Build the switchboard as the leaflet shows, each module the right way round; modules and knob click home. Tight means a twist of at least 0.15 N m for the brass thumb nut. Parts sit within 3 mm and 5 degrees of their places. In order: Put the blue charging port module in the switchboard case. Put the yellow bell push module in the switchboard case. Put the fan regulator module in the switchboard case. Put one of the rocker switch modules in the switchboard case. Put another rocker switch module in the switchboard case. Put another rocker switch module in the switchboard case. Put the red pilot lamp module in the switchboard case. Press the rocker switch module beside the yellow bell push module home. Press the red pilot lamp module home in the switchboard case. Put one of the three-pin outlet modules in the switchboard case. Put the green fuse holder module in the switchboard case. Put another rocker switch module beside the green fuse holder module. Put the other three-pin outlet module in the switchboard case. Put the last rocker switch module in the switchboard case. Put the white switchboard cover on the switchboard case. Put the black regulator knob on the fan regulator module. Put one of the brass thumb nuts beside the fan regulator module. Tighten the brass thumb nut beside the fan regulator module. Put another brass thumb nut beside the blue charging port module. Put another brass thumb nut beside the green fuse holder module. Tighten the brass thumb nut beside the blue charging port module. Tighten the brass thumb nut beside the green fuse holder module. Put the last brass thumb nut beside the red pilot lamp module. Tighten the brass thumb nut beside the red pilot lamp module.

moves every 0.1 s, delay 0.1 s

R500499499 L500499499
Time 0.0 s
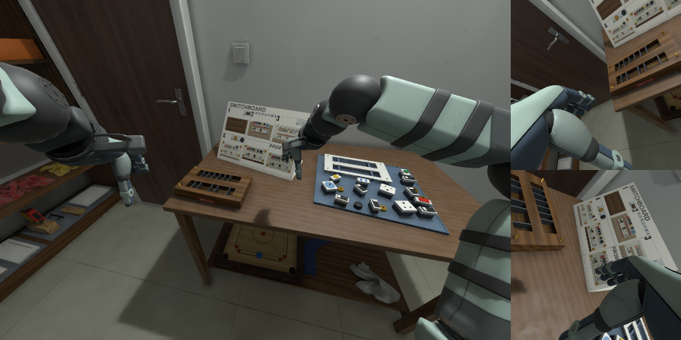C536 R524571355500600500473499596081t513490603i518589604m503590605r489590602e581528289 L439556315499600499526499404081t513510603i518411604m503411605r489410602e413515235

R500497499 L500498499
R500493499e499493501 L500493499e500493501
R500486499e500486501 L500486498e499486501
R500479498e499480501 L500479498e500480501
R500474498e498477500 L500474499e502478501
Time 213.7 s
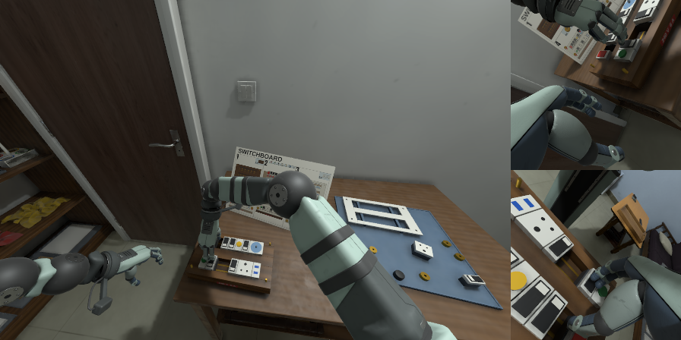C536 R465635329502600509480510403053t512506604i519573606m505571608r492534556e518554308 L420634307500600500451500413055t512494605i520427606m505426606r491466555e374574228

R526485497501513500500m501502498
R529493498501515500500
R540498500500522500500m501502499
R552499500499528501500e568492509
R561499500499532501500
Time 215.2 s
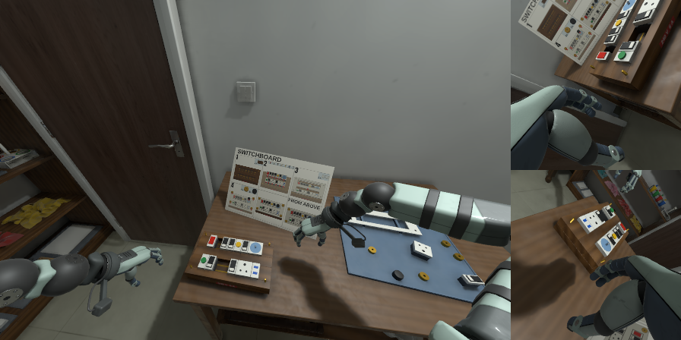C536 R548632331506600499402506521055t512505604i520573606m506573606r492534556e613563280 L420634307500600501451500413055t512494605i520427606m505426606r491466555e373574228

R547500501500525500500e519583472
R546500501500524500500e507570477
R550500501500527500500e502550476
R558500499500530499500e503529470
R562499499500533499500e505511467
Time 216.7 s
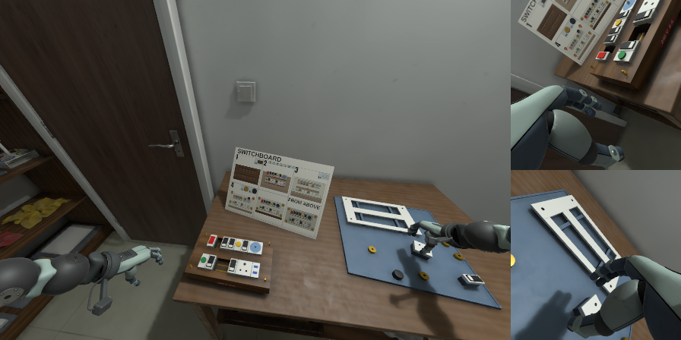C535 R641633333498600499536502593055t512505604i520573606m506573606r492534556e622588247 L420634308500600500451500413055t512494605i520427606m505426606r491466555e373574229

R533515501501518499500
R516512500500509499500
hold
hold
hold
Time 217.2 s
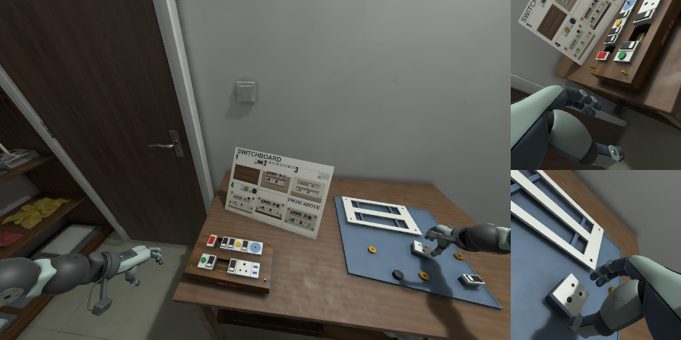C536 R650638334499600499552501586055t512505604i520573606m506573606r492534556e622588248 L420634308500600500451500413055t512494605i520427606m505426606r491466555e372574229

hold
R500499499
R500503501501501499500
R499513505501502499500
R498523507501503499500
R499527504
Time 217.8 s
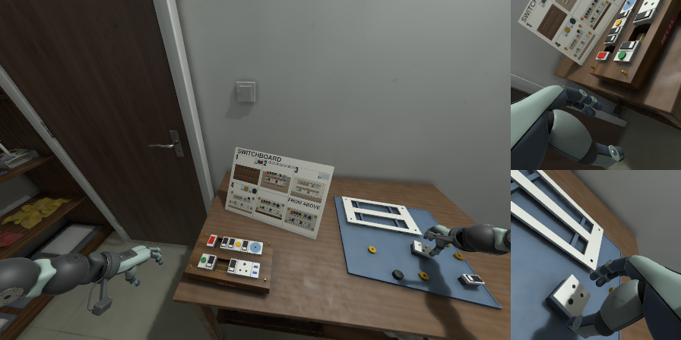C535 R650642335500600500553500585055t512505604i520573606m506573606r492534556e622588249 L420634308500600501451500413055t512494605i520427606m505426606r491466555e373574229

R500523500
R500512498
hold
hold
Rt500503500i500499500m500497500
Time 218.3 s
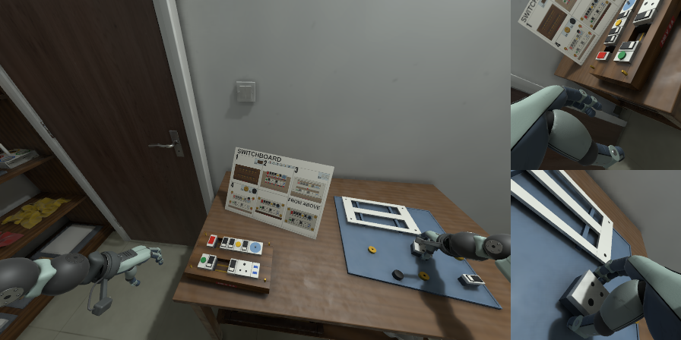C535 R650650336501600500554500584055t512506604i520573606m506573606r492534556e622589249 L420634308500600500451500413055t512494605i520427606m505426606r491466555e373574229

Rt500506500i500496500m500494500
Rt500510500i500492500m500490500
Rt500510500i500490500m500490500
Rt500504500i500494500m500494500
Rt500499500i500499500m500499500
Rt500506499i500498499m500497498r500500499
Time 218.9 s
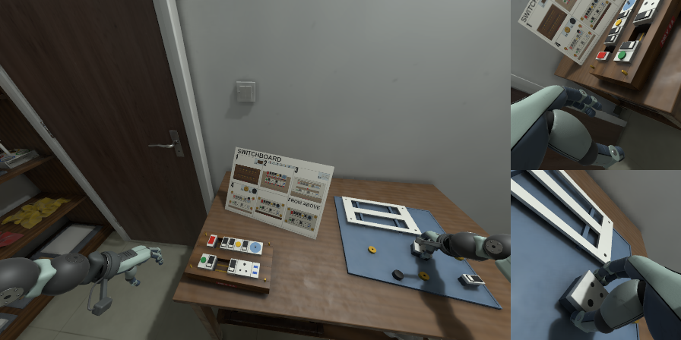C536 R650650336501600500554500584041t513512605i520565606m506565606r492534556e622589249 L420634308500600500451500413055t512494605i520427606m505426606r491466555e372574229

Rt501513498i499496499m499495498r500500497
Rt501516498i499494499m499493498
hold
Rt501515498i500492499m500492498r500500498
Rr500500498
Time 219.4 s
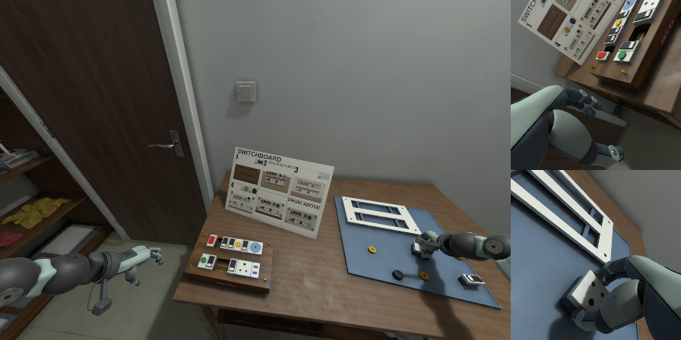C536 R650650336501600500554500584038t513514604i520565605m505564605r492534553e622589249 L420634308500600500451500413055t512494605i520427606m505426606r491466555e372574229

Rr500500498
Rr500500498
hold
Rr500500498
hold
R498498499
R497498499t500514497r500501498
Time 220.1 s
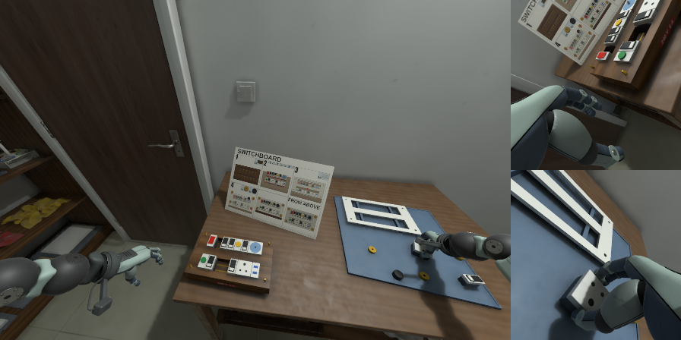C536 R650650336501600500554500584038t513514605i520565605m505564605r492534549e622589249 L420634308500600500451500413055t512494605i520427606m505426606r491466555e372574229

hold
hold
R500496499
R500483499i499493499r499501499
R498467500
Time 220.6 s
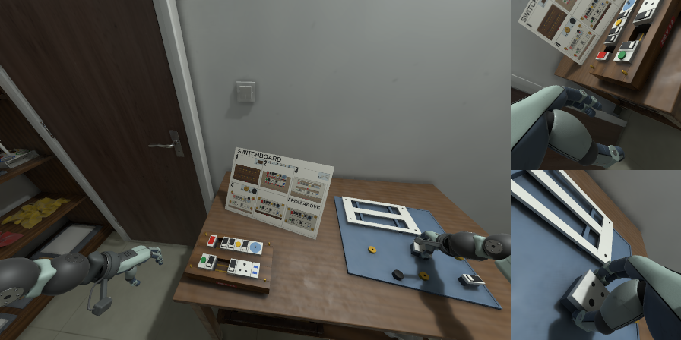C536 R649648336500600500554500584038t512514604i520564605m505564605r492535547e622589249 L420634308500600500451500413055t512494605i520427606m505426606r491466555e372574229

R490453499500495500500
R479448498500488500500
R461462495499478500500
R446482494499470500500e500498491
R438494494498466500500e500497491
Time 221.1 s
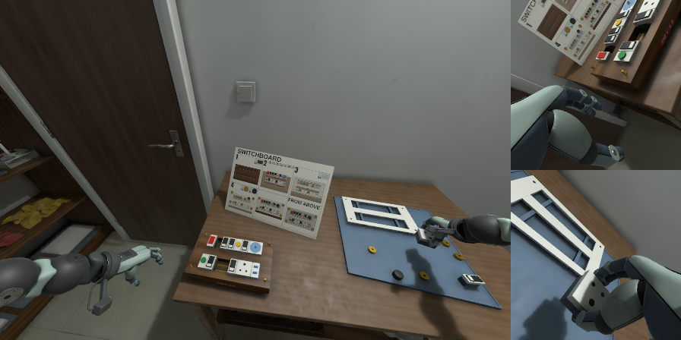C536 R637628335501600500534500594038t512514604i520564605m505564605r491536547e622587247 L420634308500600500451500413055t512494605i520427606m505426606r491466555e373574229

R437498493498464500500
R435500493498463500500e501494500
R435500494499464501500e501493504
R434500494499464501500e501493511
R435499493499463500500e500495516
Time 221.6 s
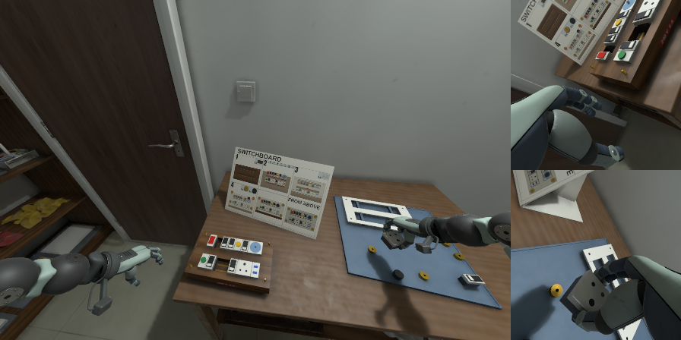C536 R605628332503600498471503596038t512514604i520564605m505564605r491536547e622585248 L420634308500600500451500413055t512494605i520427606m505426606r491466555e373574229

R435500493499463499500
R436499493499464499500
R436499493499464499500
R437499493499464500500
R436499493499464500500
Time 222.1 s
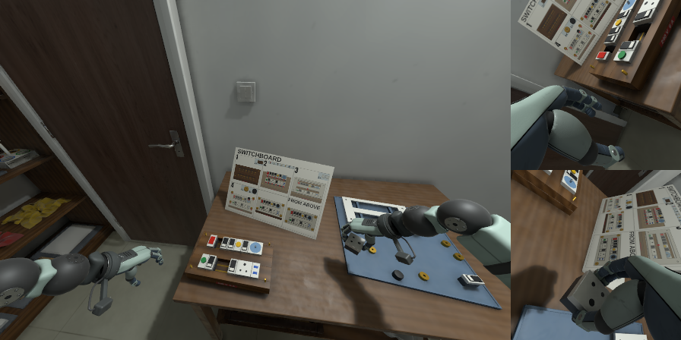C536 R571628328507600499418506557038t512514604i520564605m505564605r491536547e621581264 L420634308500600500451500413055t512494605i520427606m505426606r491466555e373574229

R437499493500465499500
R437499493500465499500
R438499493500465499500
R438500493501464499500t502514498m500492499
R437500493501464499500
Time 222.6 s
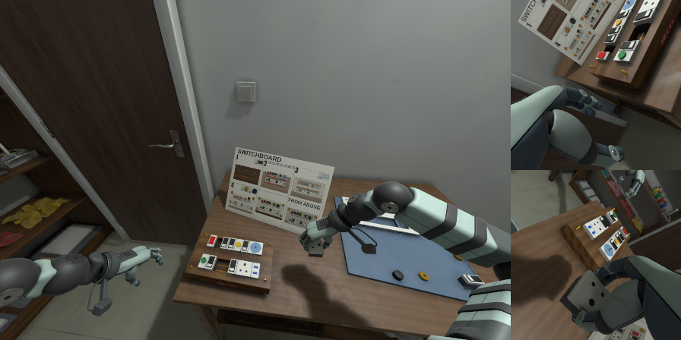C536 R538628325508600503400508496038t512514604i520564605m505564605r491536547e608573291 L420634307500600500451500413055t512494605i520427606m505426606r491466555e373574228

R437499493501465499500
R437499493501464499500e439488551
R439499493501465500500
R438499492501464500500
R437499493502464500500
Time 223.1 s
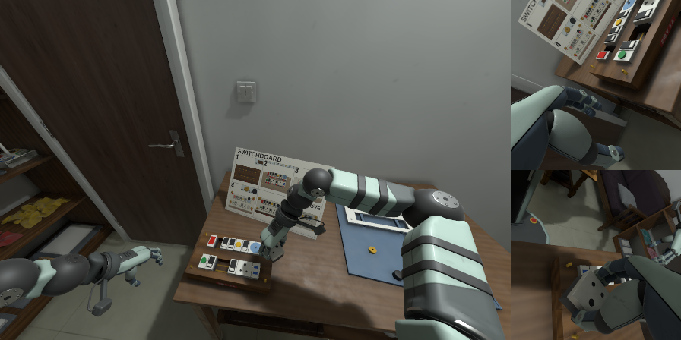C536 R506628322506599509423510437038t513514604i520564605m506564606r491536547e576566315 L420634307500600500451500413055t512494605i520427606m505426606r491466555e373574228

R437499493502464500500
R439501493502465500500
R443504493502467500500e411477491
R457512495502475501500e430483486
R476518497502485501500e458495489
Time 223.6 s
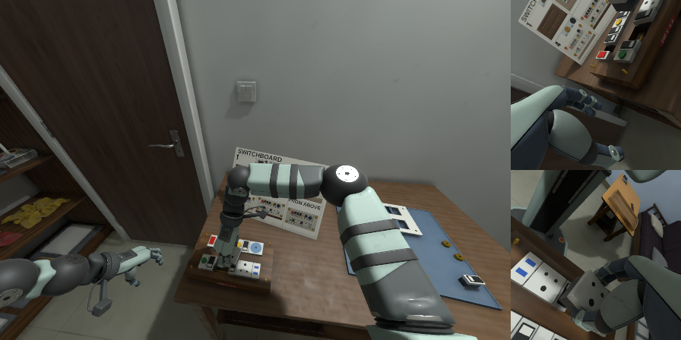C536 R474629318499599514475513404038t513514604i520564605m506564606r491536547e533555315 L420634307500600500451500413055t512494605i520427606m505426606r491466555e374574228

R492514499e479501495
R500505499500498500500
R502500499
hold
hold
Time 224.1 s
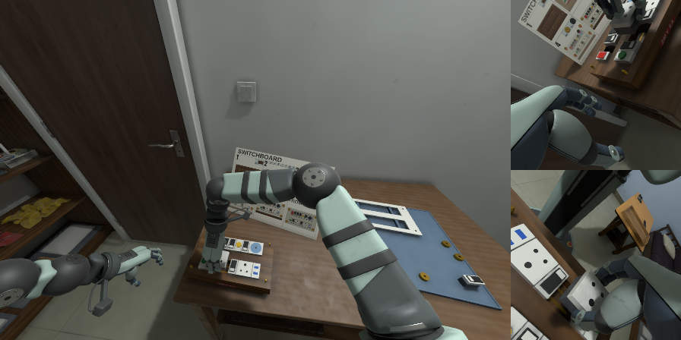C536 R469634318498599514484513402038t513514604i520564605m506564606r491536547e528556314 L420634307500600501451500413055t512494605i520427606m505426606r491466555e373574228

hold
R502500499
R503500499
hold
hold
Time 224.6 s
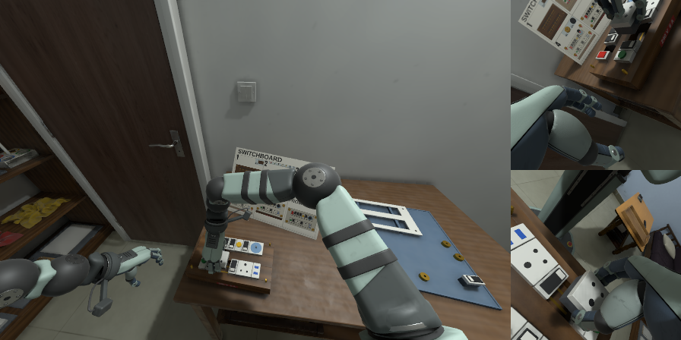C536 R470634318498599514484514402038t513514604i520564605m506564606r491536547e528556314 L420634307500600500451500413055t512494605i520427606m505426606r491466555e373574228

Rt500514498
hold
R502502500500500501500
R503506500499499503500
R504509500499498503500
R503510500e500503501
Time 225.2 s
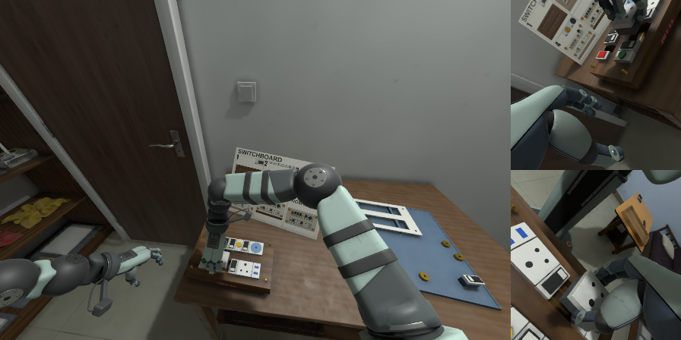C536 R470636318495599513485512402038t513514604i520564605m506564606r491536547e530557315 L420634307500600501451500413055t512494605i520427606m505426606r491466555e373574228

R501510500500500501500e499501500
R501508499e497501499
R501506499e497501499
R501503500e497500499
R502501500500500500500e497499499
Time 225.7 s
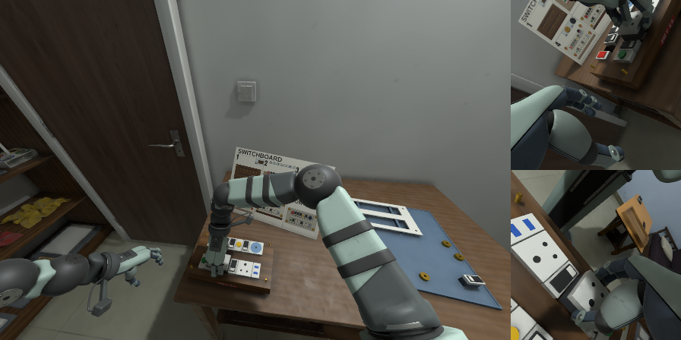C536 R470640318494599513485512402038t512514604i520564605m506564606r491536547e529557315 L420634307500600501451500413055t512494605i520427606m505426606r491466555e373574228

R503500499e498498499
R502500498500500498500e494498498
R501500498499500496500e489498496
R499501498499500496500
R499501497500500497500
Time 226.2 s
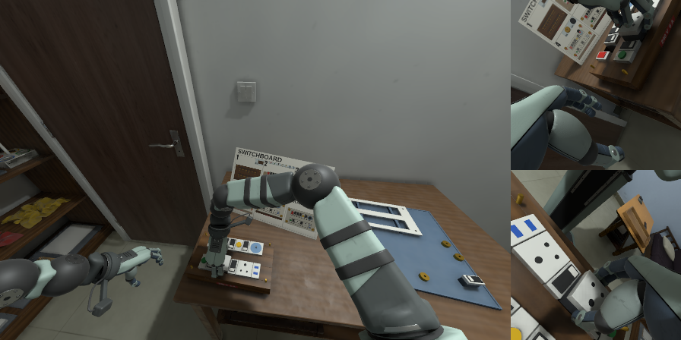C536 R470641318498599512486512402038t512514604i520564605m506564606r491536547e526556313 L420634307500600500451500413055t512494605i520427606m505426606r491466555e373574228

R500501497499500498500
R501502499
R501503500497500500500
R501504501493500501500e495506500
R502504502491500502500e495507500
